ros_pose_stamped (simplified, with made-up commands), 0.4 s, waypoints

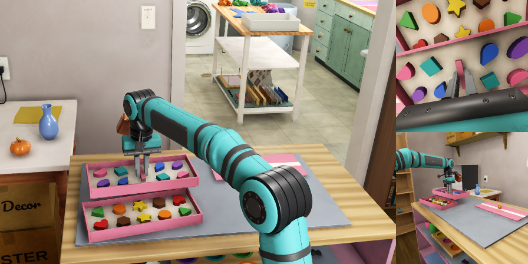R 705 427 96, 0 0 -100, -24 97 0, 14. Base. Camera -559 338 852, 90 -5 -44, -4 -100 4
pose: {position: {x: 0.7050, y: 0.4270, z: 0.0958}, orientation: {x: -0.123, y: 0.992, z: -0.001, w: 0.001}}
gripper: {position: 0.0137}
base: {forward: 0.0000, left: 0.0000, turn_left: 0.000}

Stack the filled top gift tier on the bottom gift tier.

pose: {position: {x: 0.6113, y: 0.4208, z: 0.0956}, orientation: {x: -0.138, y: 0.990, z: -0.002, w: 0.001}}
gripper: {position: 0.0066}
base: {forward: -0.0002, left: -0.0001, turn_left: 0.000}
